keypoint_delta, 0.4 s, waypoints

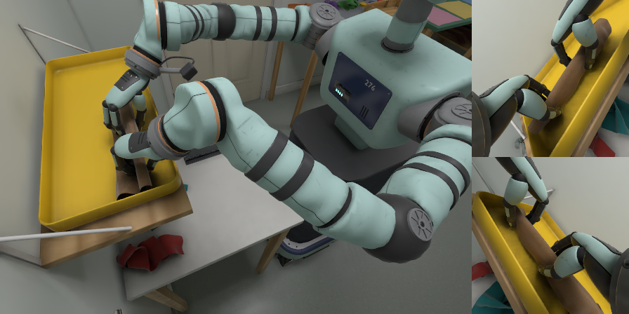R -199 351 320, -10 98 -19, -69 -21 -69, 11, tips 14 26 105, 18 50 105, 3 48 105. L -160 353 233, -21 98 6, 98 20 6, 5, tips 13 -28 105, 18 -49 105, 3 -41 106. Base. Camera 709, 2 80 59, 100 -3 0

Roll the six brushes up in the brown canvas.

R500503495512500514518506519t499502499i500498499m500501499 L497501504517500499525505500t500499500i500500500m500500500 B500500500
